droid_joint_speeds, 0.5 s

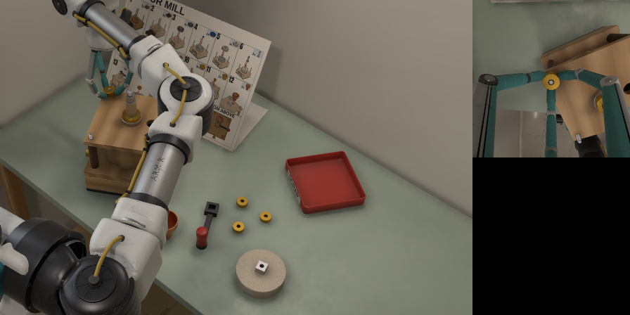R joints 104 -9 -86 68 96 -96 -160, 601 216 182, 0 0 -100, -53 -85 0, 22, tips 0 -18 198, 15 9 199, -15 8 199. Torso joints 258. Camera -316 -581 1272, 61 29 -74, 50 -86 7

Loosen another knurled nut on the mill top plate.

[0.03, 0.00, -0.03, 0.02, 0.03, 0.02, 1.29, 0.85, 0.000, -0.027, 0.007, 0.031, 0.025, 0.012, -0.038, 0.015, 0.012, -0.003]
